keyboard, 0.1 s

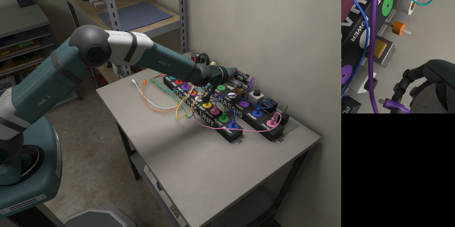R 261 560 713, 89 41 -22, 21 8 97, 0, tips 16 35 107, 23 54 109, 6 46 62. Base. Camera 1537, -5 69 72, 100 8 0

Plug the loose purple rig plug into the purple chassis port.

> f15 x1
